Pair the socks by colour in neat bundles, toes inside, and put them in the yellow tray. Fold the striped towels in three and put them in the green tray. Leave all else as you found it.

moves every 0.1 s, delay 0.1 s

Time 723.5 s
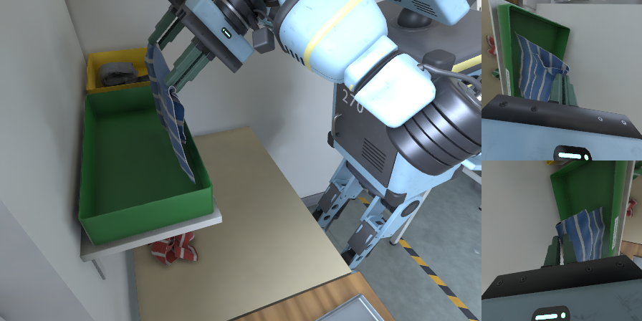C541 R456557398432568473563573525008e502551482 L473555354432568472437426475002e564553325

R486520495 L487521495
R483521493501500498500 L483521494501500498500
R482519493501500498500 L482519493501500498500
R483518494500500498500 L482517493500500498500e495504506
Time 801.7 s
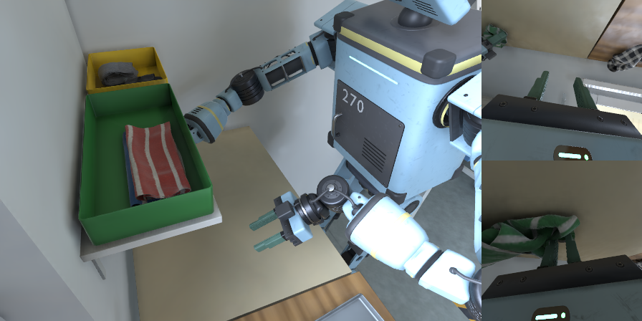C541 R443694409481586453592500462015e506617482 L509650351419557486517500401049e604612299

R503504500
R503504499501499499496
R503504499
R503504500500500499497
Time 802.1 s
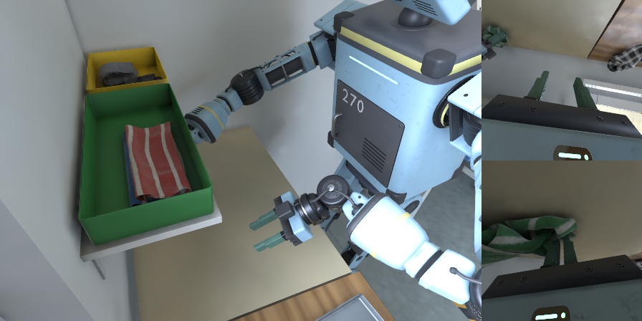C541 R444694408481586453593500462008e506617482 L509650351419557486517500401049e604612299

R504504500
R503504500501500500506
hold
hold
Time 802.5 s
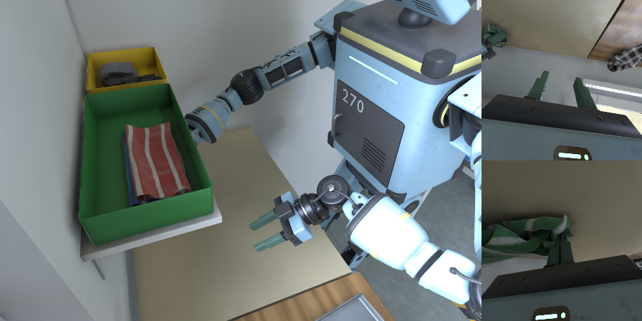C541 R445694408481586453593500462004e506617483 L509650351419557486517500401049e604612299

R501504500500500499495
hold
hold
hold
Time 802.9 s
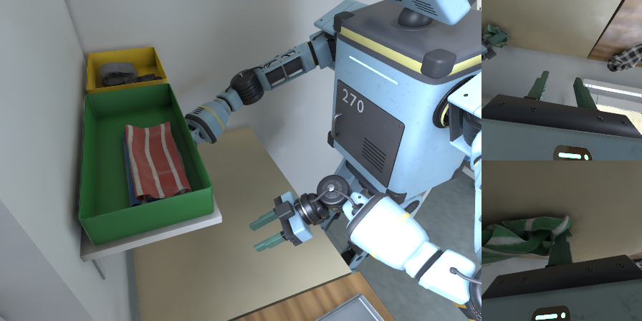C541 R445694408481586453592500462000e506617483 L509650351419557486517500401049e604612299

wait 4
R502501500
R502497500
R501494500
R501492499
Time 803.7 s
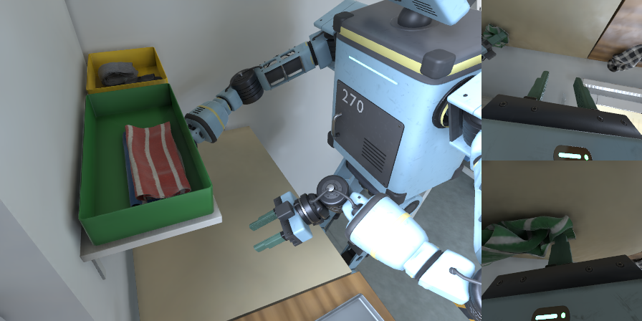C541 R445693408481586453592499462000e506617484 L509650351419557486517500401049e604612299

hold
hold
hold
R500500500
R500500500501500500517
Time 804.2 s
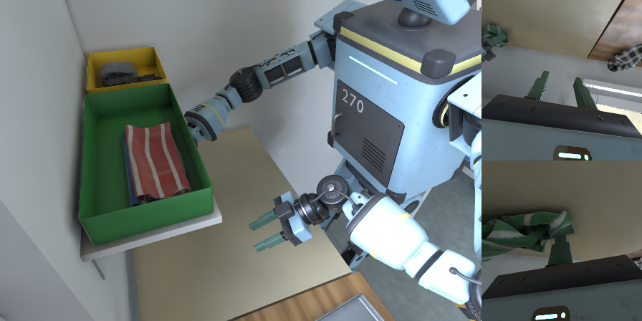C541 R446692408481587453592499462000e506616485 L509650351419557486517500401049e604612299

R498499497502500500500
R497498493503501499535
R497498492503501499500
R497499493503501500500
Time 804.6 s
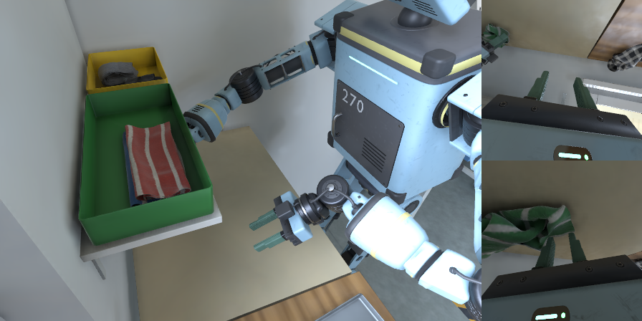C541 R444691406481588457592500461035e505615480 L509650351419557486517500401049e604612299

R499501497502501500500 L500500500
R500502500
R500504501
R500506501
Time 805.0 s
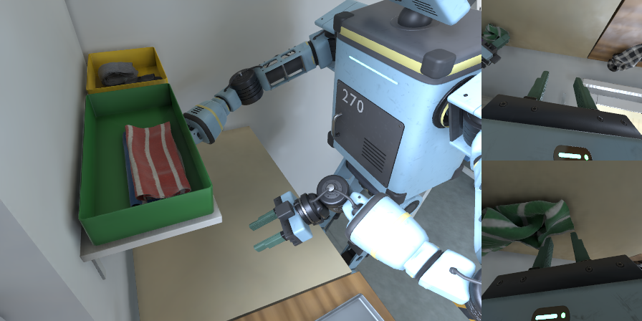C541 R444692405481589459592501460035e506615478 L509650351419557486517500401049e604612299

R500507502
R500508503
R500508503
R500506502
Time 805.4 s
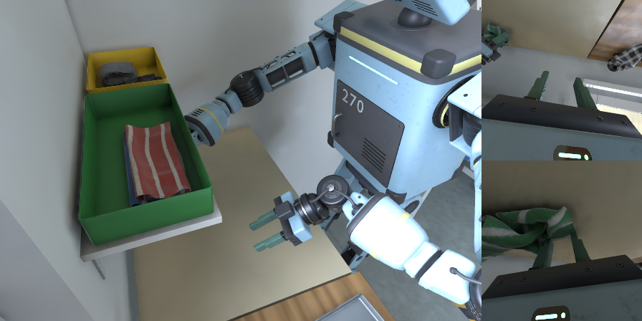C541 R444695406481589458592501460035e507616477 L509649351419557486517500401049e604612299

R500505502
hold
hold
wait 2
R500505502501500500494
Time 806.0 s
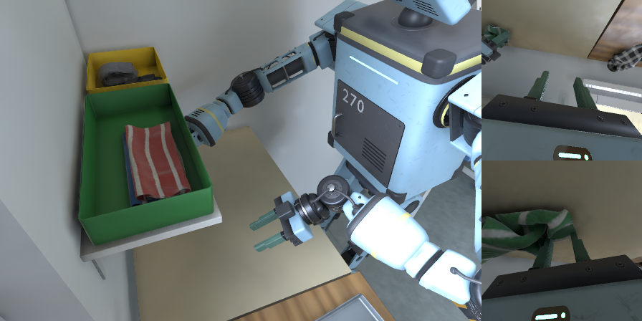C541 R444695406481589458592501460035e507617477 L509650351419557486517500401049e604612299

hold
hold
hold
R501505501501500499495
hold
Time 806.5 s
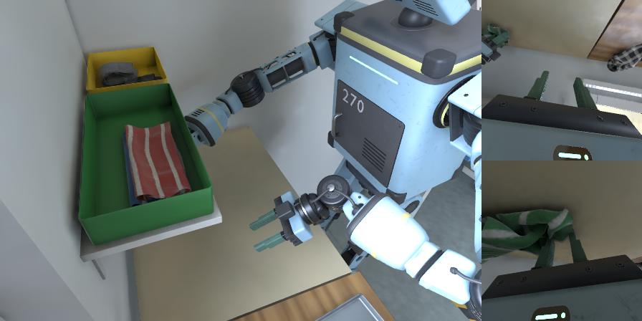C541 R444695406481589458592501460025e507617477 L509650351419557486517500401049e604612299

R501505501501500500495
hold
R501505501501500499494
hold
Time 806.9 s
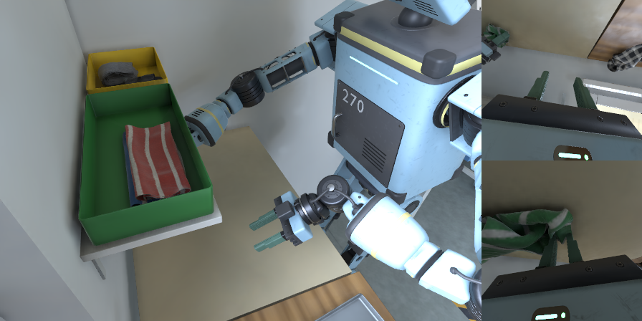C541 R444695406481589458592501460014e507616477 L509650351419557486517500401049e604612299

R501505501500500500496
hold
R501505501501500499497
hold
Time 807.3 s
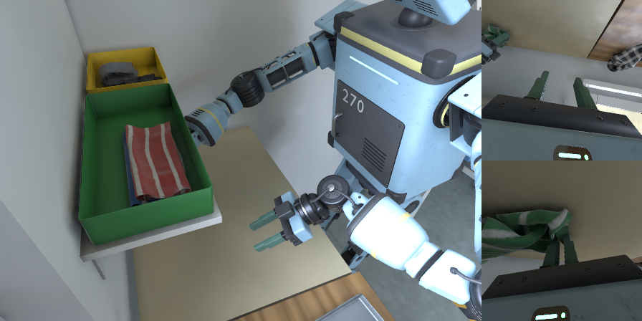C541 R444695406481589458592501460005e507617477 L509650351419557486517500401049e604612299

R501505501501499500495
hold
hold
hold
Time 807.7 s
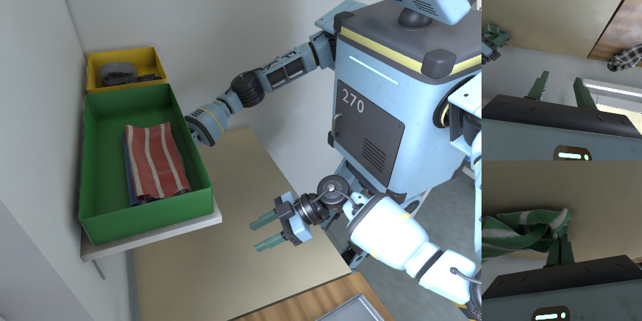C541 R444695406481589458592501461002e507617477 L509650351419557486517500401049e604612299

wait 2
R504500501501499501500
R508495500502497503500
R510489499502495506500
R512484498502494507500
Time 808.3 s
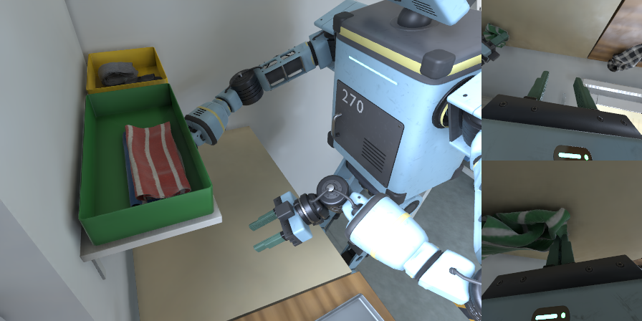C541 R447692406478589459593507465002e505615483 L509649351419557486517500401049e604612299

R514484499502493508500e494488521
R514485499502493508500
R513487499503492507500
R513488499504491506500
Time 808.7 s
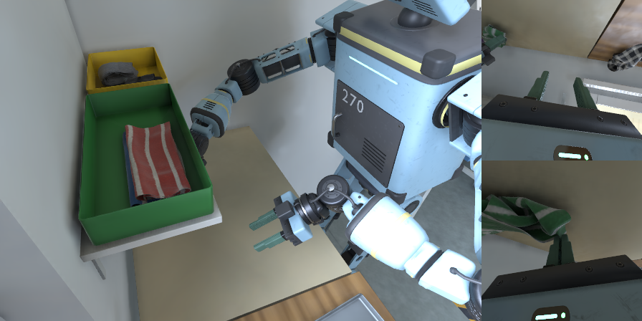C541 R453685405472587459595519475002e503611491 L509649351419557486517500401049e604612299

R514489500505491506500
R515489500506490507500
R514489500506490508500
R515489499506489507500
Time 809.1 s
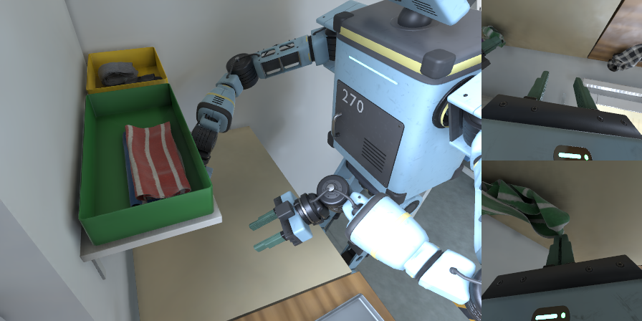C541 R459680405469587461595531492002e502607494 L509649351419557486517500401049e604612299

R515490500506489507500
R514489500506489508500
R514489500507489508500
R514488500507488508500
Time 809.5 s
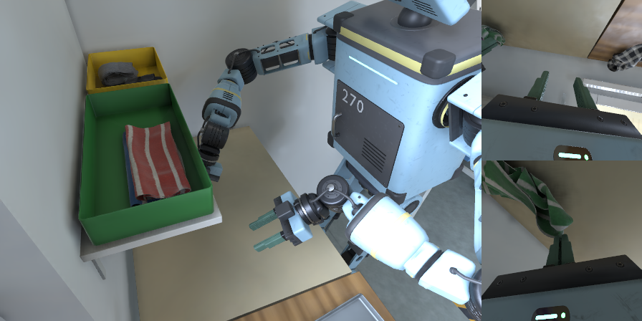C541 R465675405465586464590542511002e501604497 L509650351419557486517500401049e604612299

R514487500507488508500
R514487499506489508500
R513486499507489507500
R513485500508488507500e496484498
